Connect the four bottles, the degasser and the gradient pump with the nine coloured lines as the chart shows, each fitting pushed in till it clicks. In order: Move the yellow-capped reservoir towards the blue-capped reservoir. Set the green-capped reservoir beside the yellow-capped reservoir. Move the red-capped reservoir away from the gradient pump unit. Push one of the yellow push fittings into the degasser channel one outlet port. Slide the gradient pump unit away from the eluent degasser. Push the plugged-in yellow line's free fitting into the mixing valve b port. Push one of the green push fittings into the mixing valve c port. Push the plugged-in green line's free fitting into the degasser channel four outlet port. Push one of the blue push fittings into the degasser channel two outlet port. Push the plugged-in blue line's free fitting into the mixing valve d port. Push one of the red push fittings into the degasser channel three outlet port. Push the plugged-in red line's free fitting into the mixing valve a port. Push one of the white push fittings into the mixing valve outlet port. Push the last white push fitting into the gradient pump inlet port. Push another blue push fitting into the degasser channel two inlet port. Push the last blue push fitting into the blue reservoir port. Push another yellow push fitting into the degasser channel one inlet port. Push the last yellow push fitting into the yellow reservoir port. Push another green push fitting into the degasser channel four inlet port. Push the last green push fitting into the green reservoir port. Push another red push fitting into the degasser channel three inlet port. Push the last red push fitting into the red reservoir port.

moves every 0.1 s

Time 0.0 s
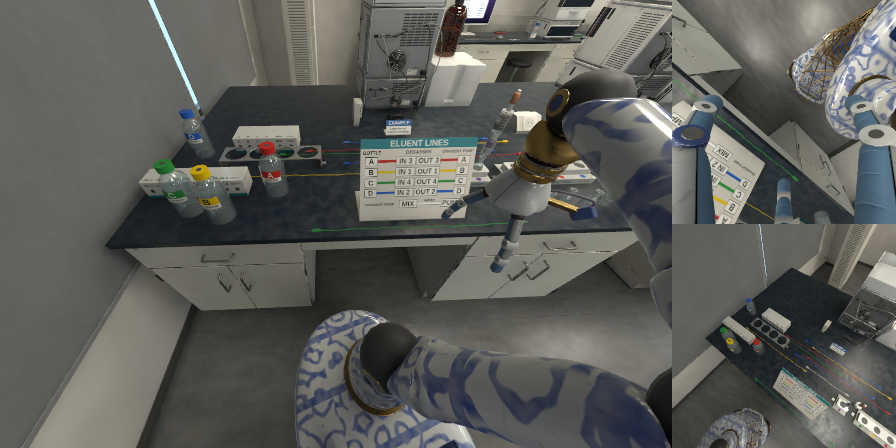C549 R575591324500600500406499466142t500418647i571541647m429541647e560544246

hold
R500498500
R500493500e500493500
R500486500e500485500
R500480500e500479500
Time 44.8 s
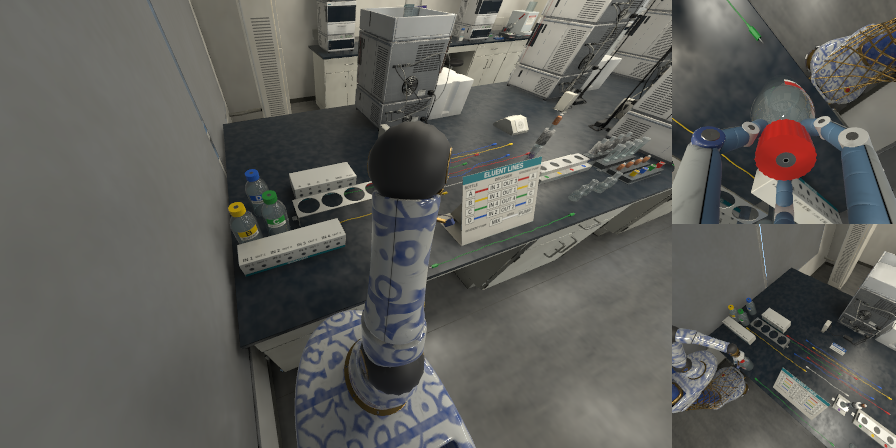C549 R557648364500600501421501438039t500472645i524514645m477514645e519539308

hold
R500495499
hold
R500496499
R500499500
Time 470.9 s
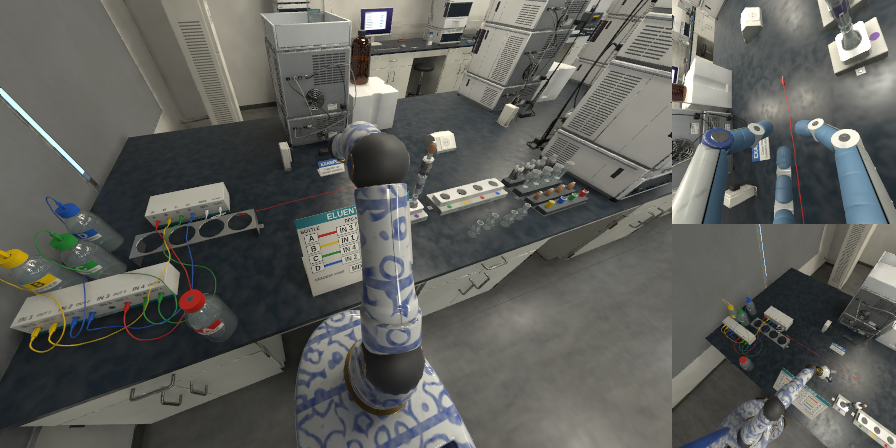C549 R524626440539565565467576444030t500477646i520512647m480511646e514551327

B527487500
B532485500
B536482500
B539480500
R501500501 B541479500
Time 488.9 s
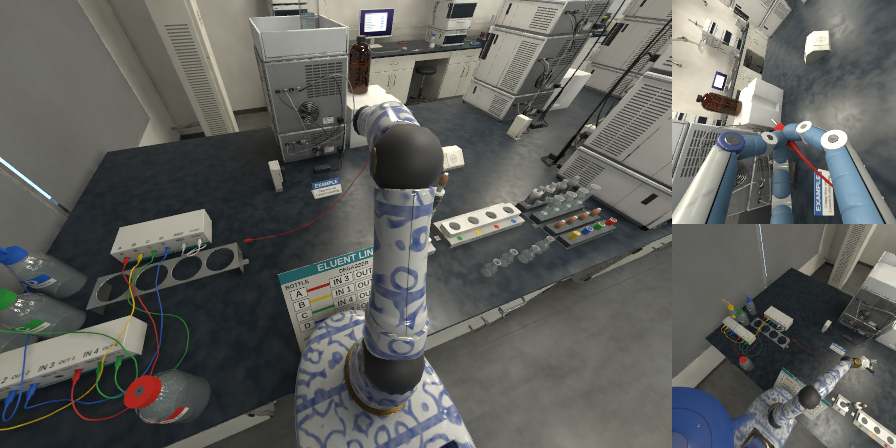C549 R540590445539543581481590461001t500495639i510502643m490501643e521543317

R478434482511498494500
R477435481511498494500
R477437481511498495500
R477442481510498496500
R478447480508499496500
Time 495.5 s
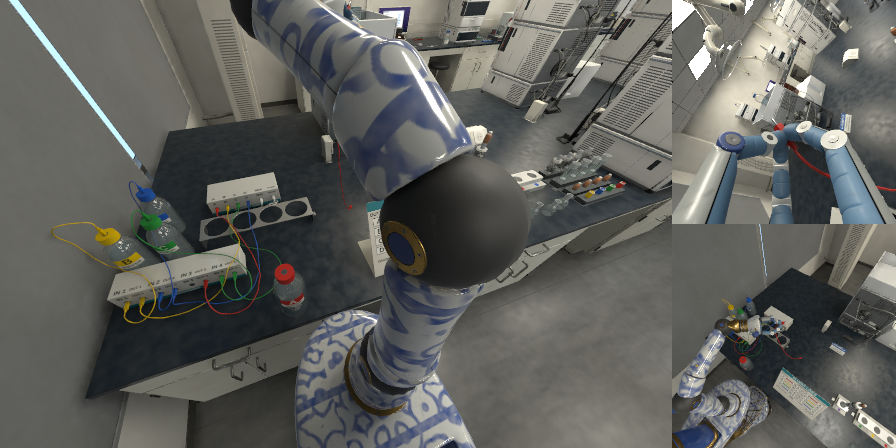C549 R500515400539514591495599488001t500496639i510502643m490501643e518531278

B503556501
B503554500
B503552500
B503550500
B503547500
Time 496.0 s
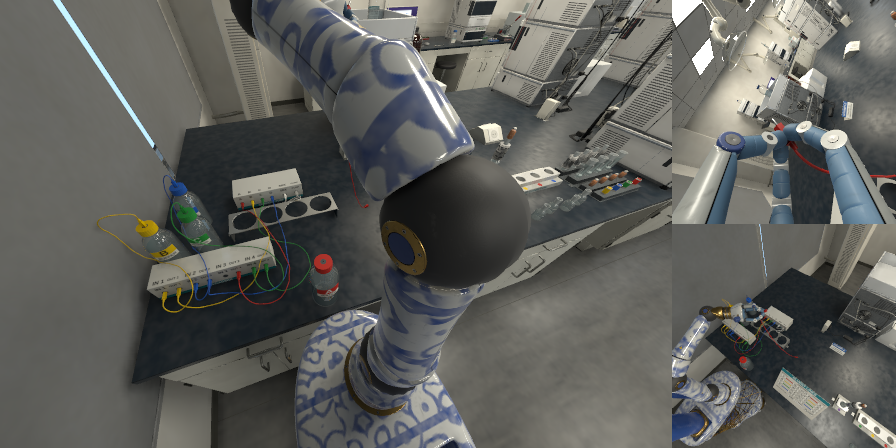C549 R500515400539514591495599488001t500496639i510502643m490501643e518531278

R501500500 B503543500
B503540501
B502536501
B502532500
B502526500
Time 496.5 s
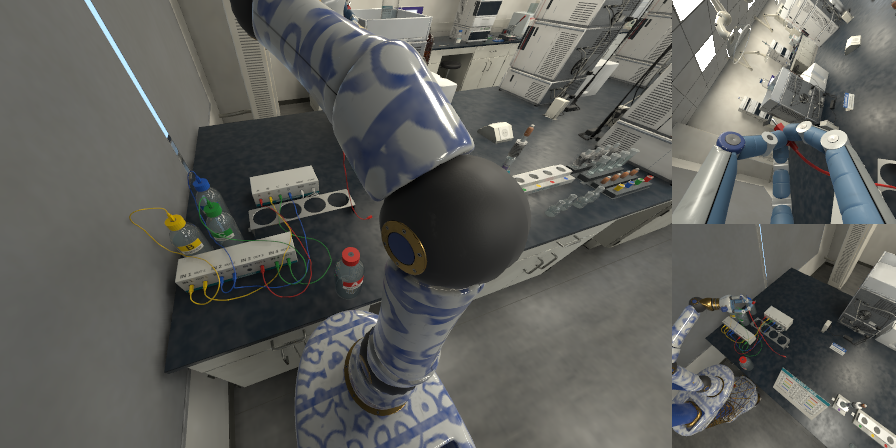C549 R500515400540513591495599488001t500496639i510502643m490501643e518531278

B502521500
B501516500
B500511500
hold
hold
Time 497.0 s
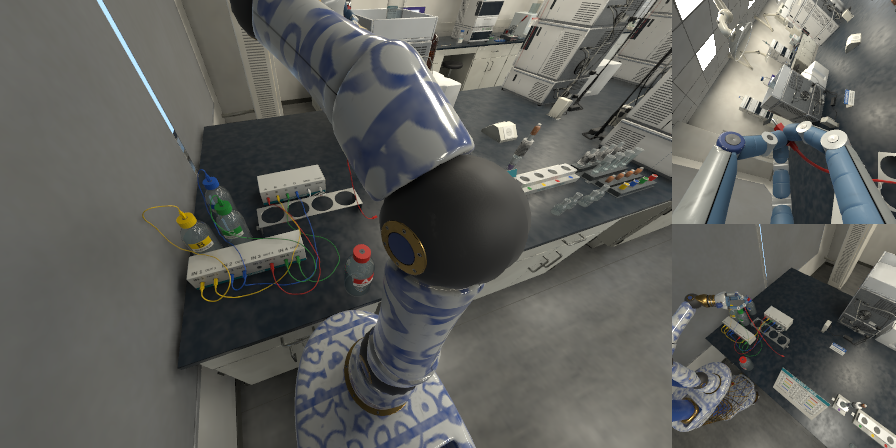C549 R500515400540513591495599488001t500496639i510502643m490501643e518531278

hold
hold
hold
hold
hold
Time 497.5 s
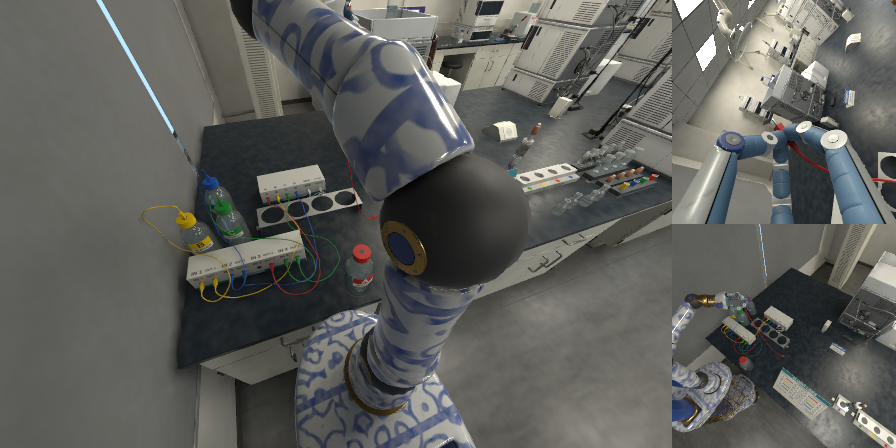C549 R500515400539514591495599488001t500496639i510502643m490501643e518531278

hold
hold
hold
hold
R497506499499499500500
R494515497498498501500
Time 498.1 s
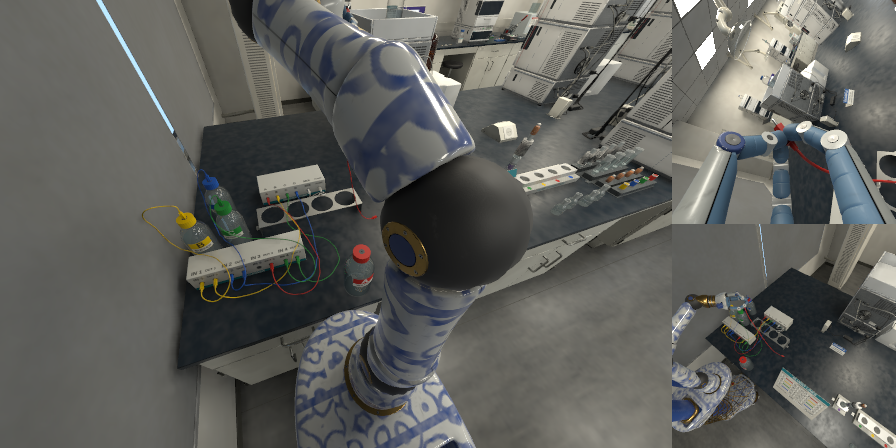C549 R499517400539514591495599487001t500496639i510502643m490501643e518531278

R489526494496497502500
R485536491494496503500
R480547489492495503500
R477554488491494503500
R476557486490493503500
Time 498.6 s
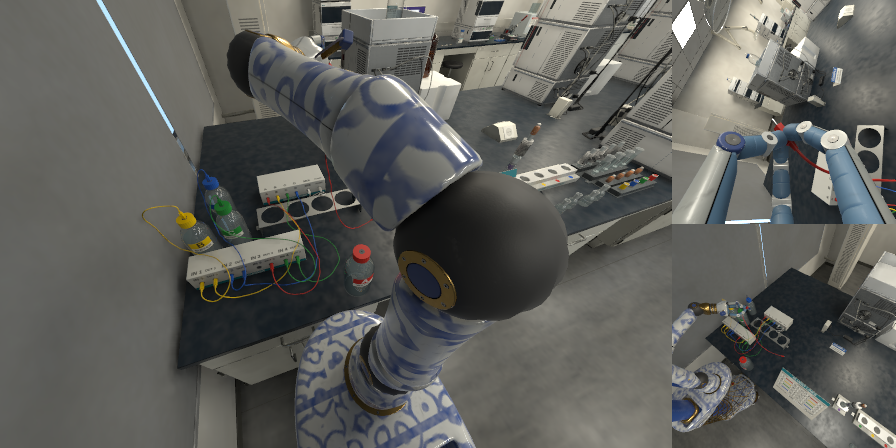C549 R491537395531525592492597476001t500496639i510502643m490501643e520530273

R475559485489492503500
R474557485490492503500
R475555485490493503500
R476552483491493502500
R476549479492492501500
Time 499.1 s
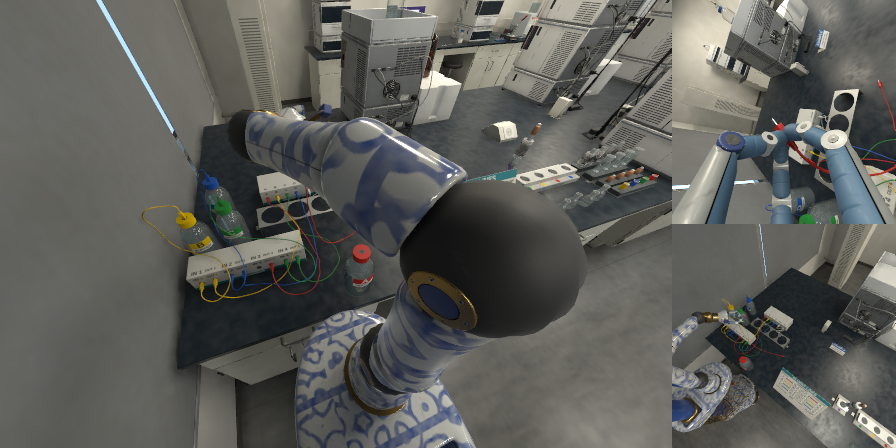C549 R476570385516542589493591458001t500496639i510502643m490501643e520530270

R476548475492492501500
R476548473492492501500
R475549470492491501500
R475549469492491501500
R475549467492491501500
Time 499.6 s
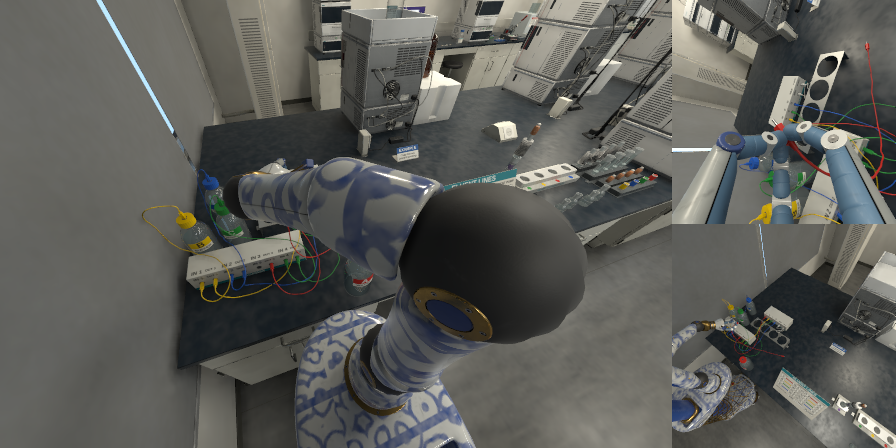C549 R463596370502553584499585447001t500496639i510502643m490501643e520530270

R474549468492491500500
R475549470493491500500
R476549472493490500500
R476549473493490499500
R474548473494489499500
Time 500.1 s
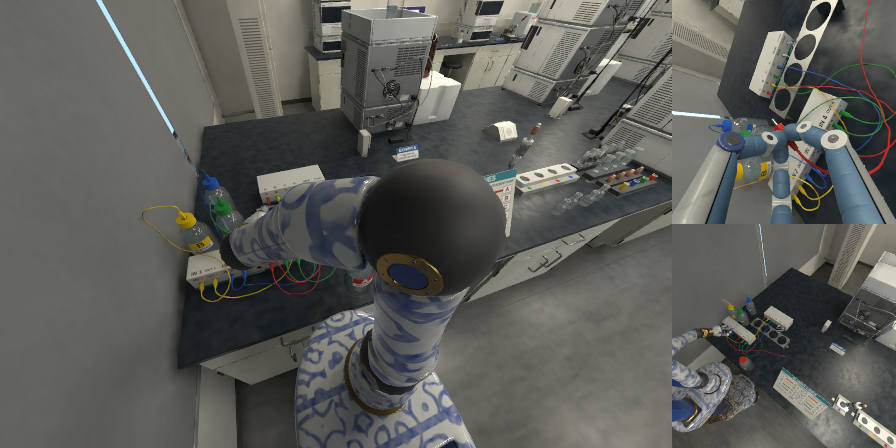C549 R449623354489563577510578438001t500496639i510502643m490501643e514531277

R473548473494488499500
R473548473494488499500
R474547475494488500500
R477547478495489500500
R482545483496492499500
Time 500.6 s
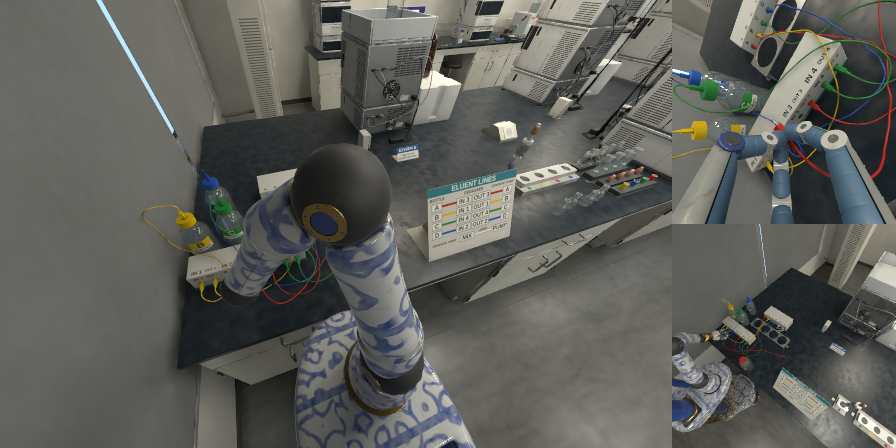C549 R436648340476570567524572434001t500496639i510502643m490501643e499536291

R487544489498495500500
R491544496499497500500
R494544500
R496543504
R496541506500500501500
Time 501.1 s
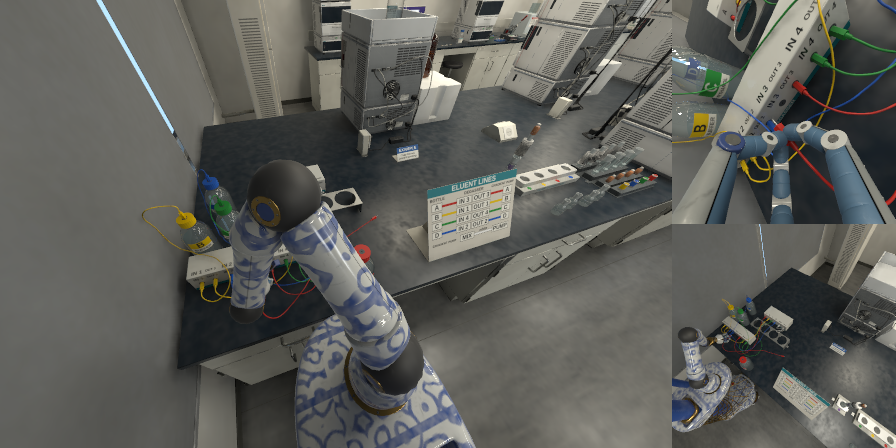C549 R432669339474571566527570434001t500496639i510502643m490501643e481550307

R497536507
R497530509
R497524511
R496519514
R496513513
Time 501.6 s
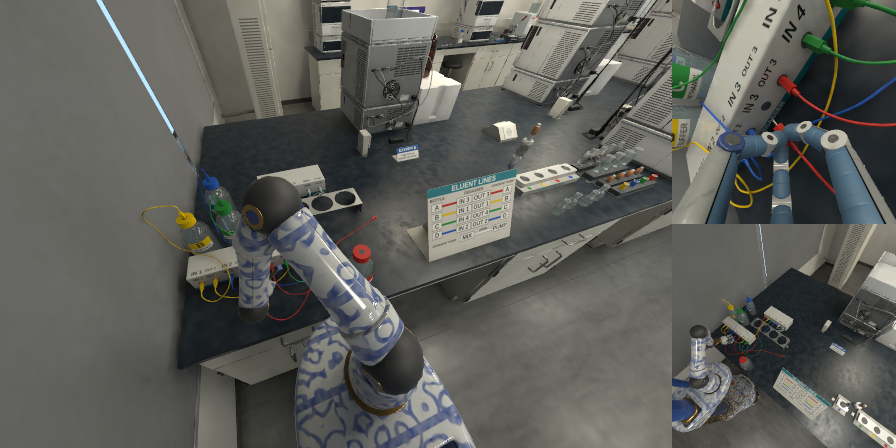C549 R430685345474571566526571434001t500496639i510502643m490501643e472564316

R497509510
R499504506
hold
hold
hold
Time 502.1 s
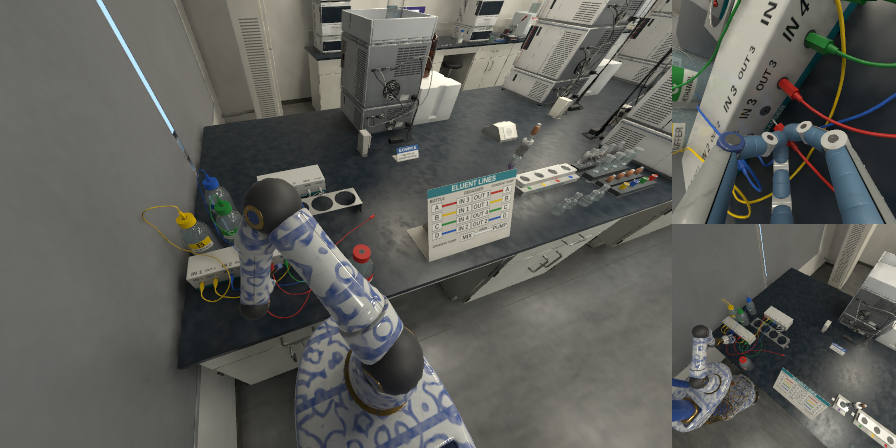C549 R429687347474571566526571434001t500496639i510502643m490501643e471566318

hold
R499497506499501500500
R497496512499502500500
R497498511500502500500
R497500506
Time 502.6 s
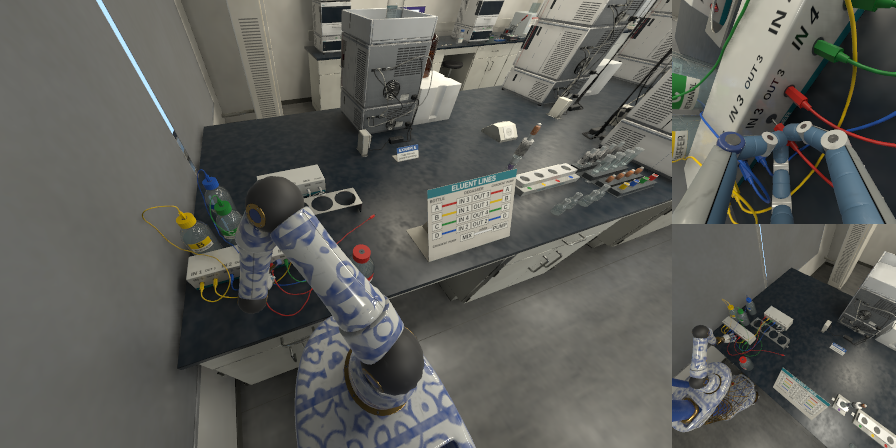C549 R428686351475571566525570433001t500496639i510502643m490501643e472565319

R497501503
R498501503
R499501503
R499500504
hold
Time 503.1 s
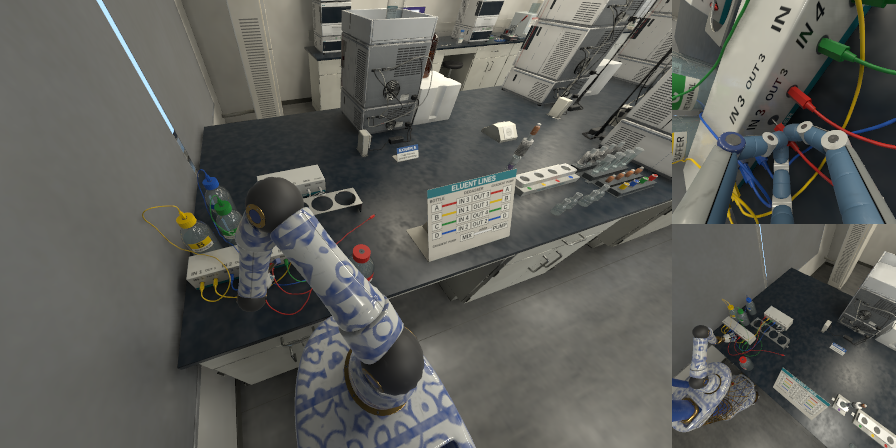C549 R427687352475571566525570433000t500497639i510502643m490502643e472566319

hold
hold
hold
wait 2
R501500499
R501500497499500500500
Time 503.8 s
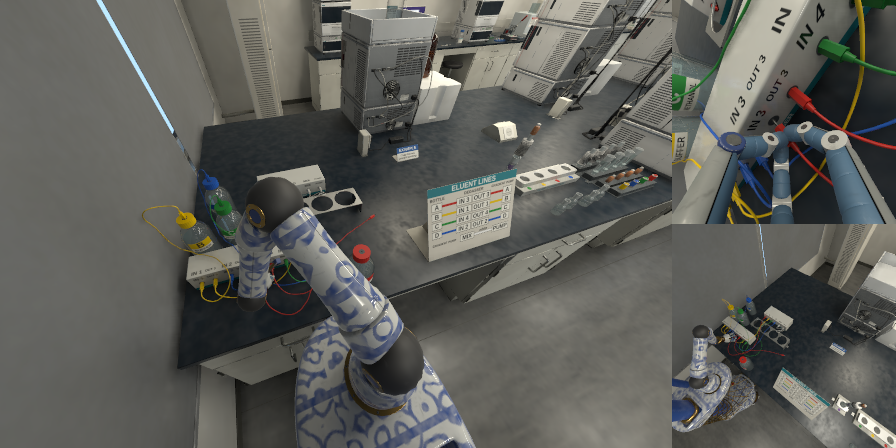C549 R427687351475571566525570433000t500497639i510502643m490502643e472566319

R501499497497498499500
R501498499496497499500
R501498500495496498500
R501498501494496498500
R501498502494496498500
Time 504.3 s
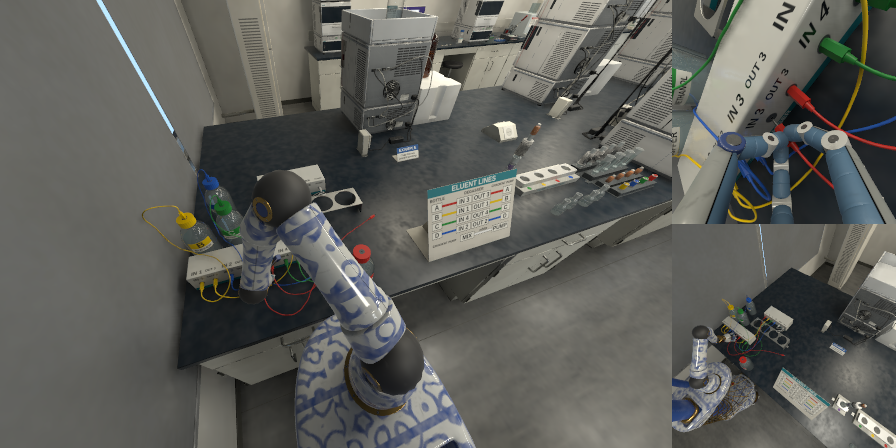C549 R428686351474577558531564429000t500497639i510502643m490502643e475563319

R501498502494496498500
R500500502
R499501503
R498502503
R498501503
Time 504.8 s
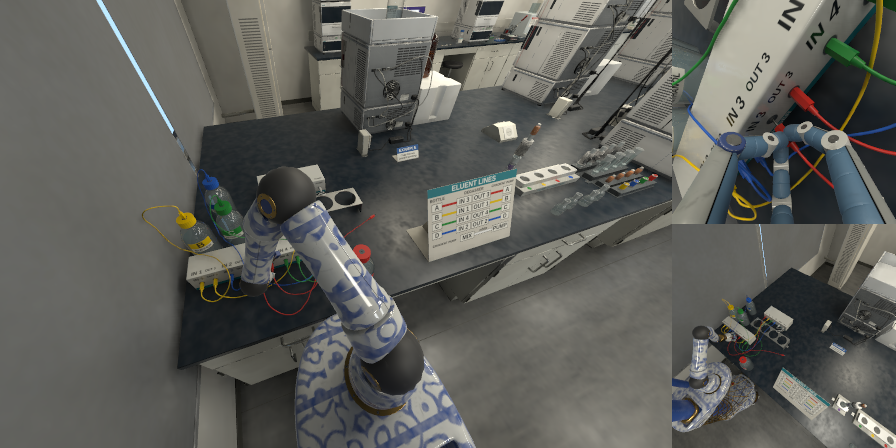C549 R427687352473580554534560427000t500497639i510502643m490502643e477562320

R498500503
R499500504
R499500504
hold
hold
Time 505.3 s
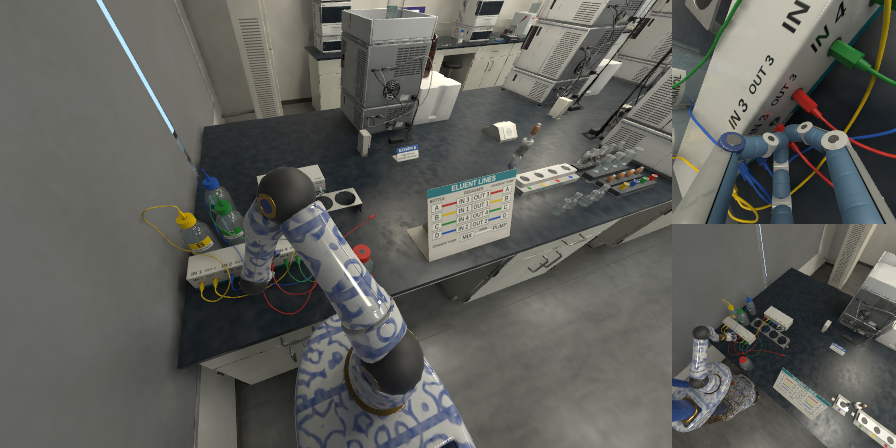C549 R427687353473580554534560427000t500497638i510503643m490502643e477562320

hold
R499500504
R498500506
R498500508
R498500509
R498500509
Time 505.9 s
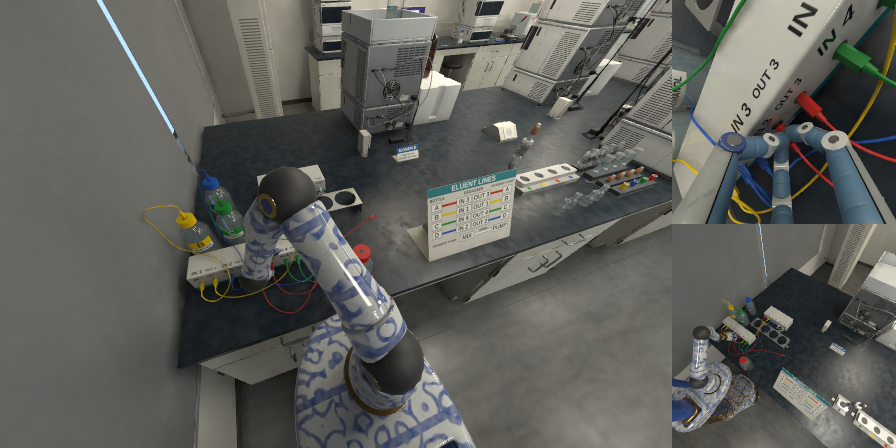C549 R426687355473580553534560427000t500498638i510504643m489502643e477562321

R498500509
hold
Rt500510493m531486473
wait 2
R499500503500500500500t500508494i472485476m529487476
R500500501t500499501i484492489m517494489
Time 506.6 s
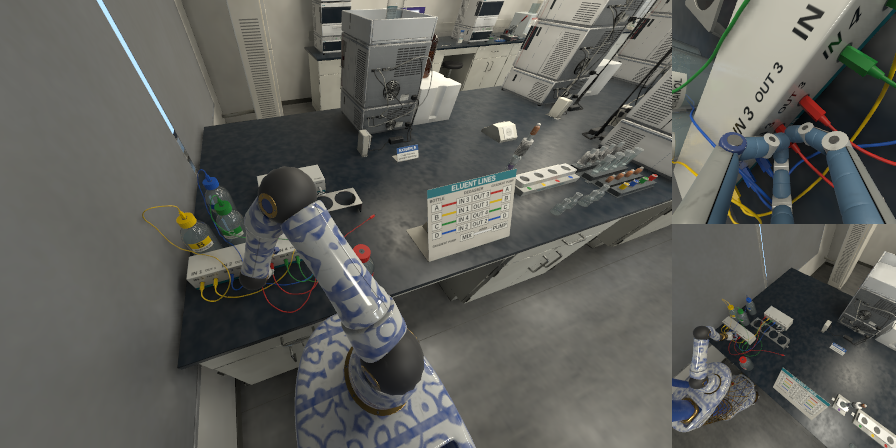C549 R426687356473581553534559427000t500499638i509504643m489502644e477562321

R500500500t500489507i499501500m502503500
R500498500t500482509i508506503m494507503
R502490498t500481507i512509503m489511503
R504479495500501500500t500483505i513510503m488512503
R509465495500504500500t500485503i507504501m493507501
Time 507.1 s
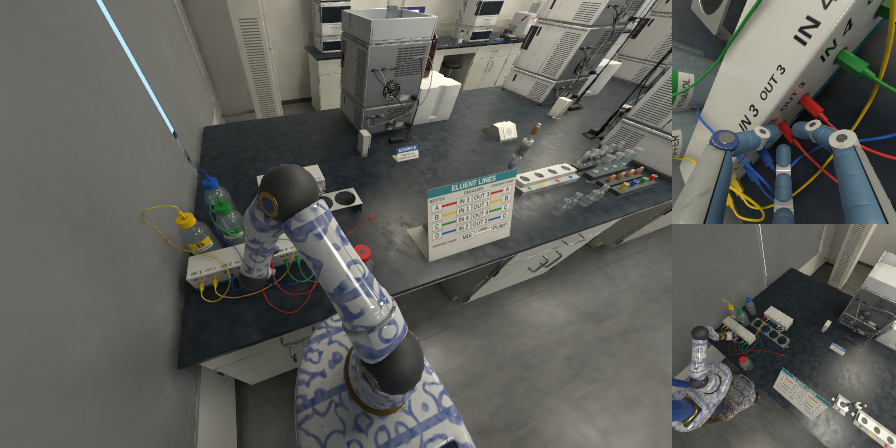C549 R427683354474580553534559427024t500484645i519511646m481511647e479559318

R516457495500508500500t500488503i501501500m499501500
R524456500501516500500t500492502i499499500e522469472
R530459507501524500500t500501500
R537466515501527499500t500504499i499499500
R542472522502528499500t500505499
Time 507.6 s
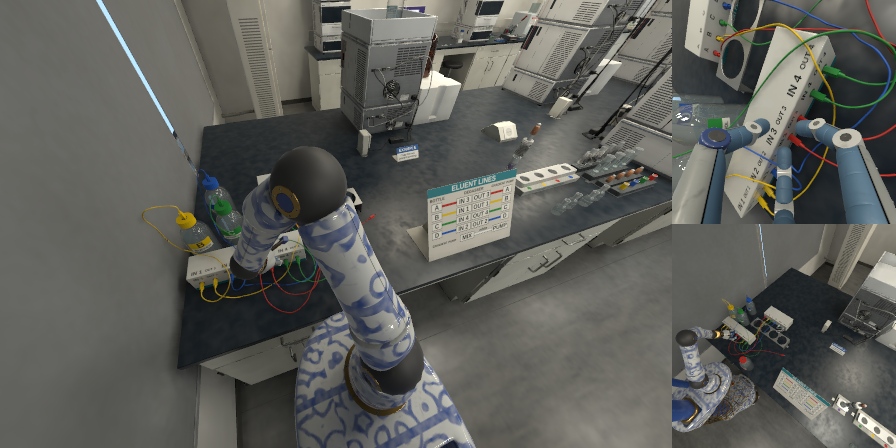C549 R440662357491579560509561421033t500474647i520512647m480512647e490544305

R546478528502527499500
R548483533501526499500
R550489536501524499500
R551494538501522499500
R551499539502521498500
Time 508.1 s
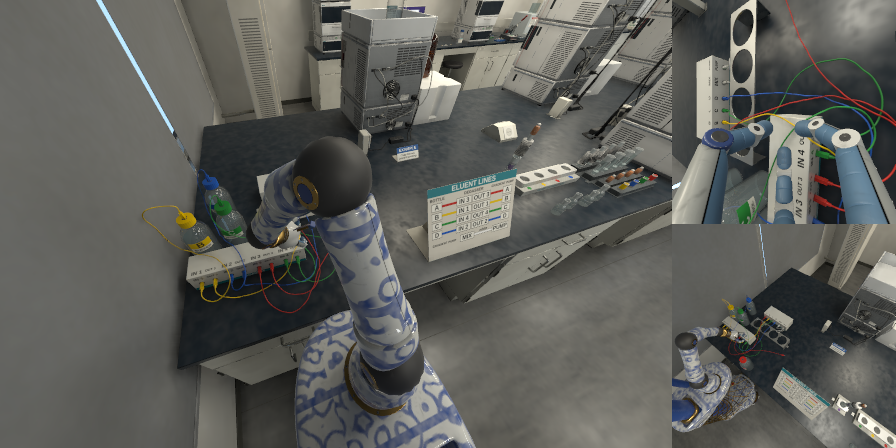C549 R466654374518578560475563426030t500477646i520511646m480512647e497542306

R550503539502520498500
R550507539501519499500
R550510539501519499500
R549514539501518499500
R549518539502517499500
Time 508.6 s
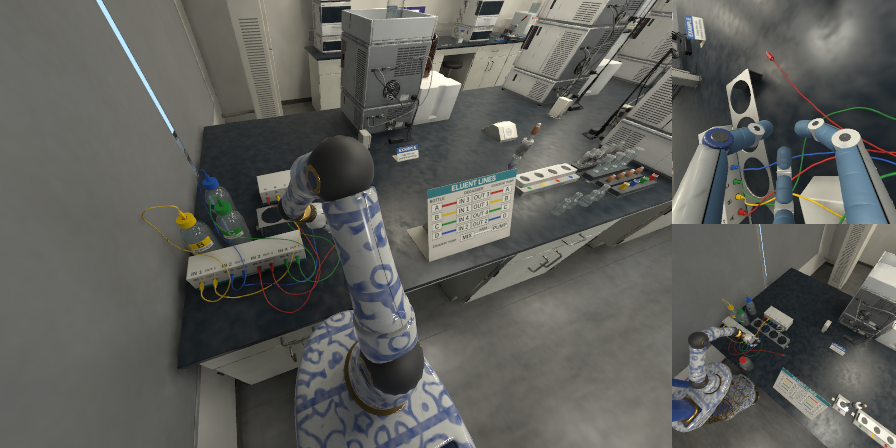C549 R490657393538576552455564438030t500477646i520511646m480512647e499549319

R548522538502516499500
R547524538501515499500
R546527537501512499500
R545529536501509499500
R540530531501505500500e515532529
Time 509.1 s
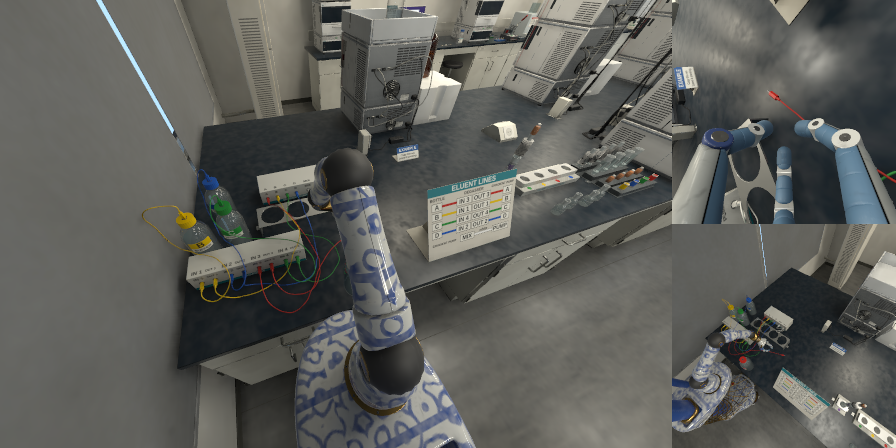C549 R518671414553575540441566454030t500477646i520511646m480512647e503564337

R534529526501502500500
R525525519
R517521514
R510515509
R505510505
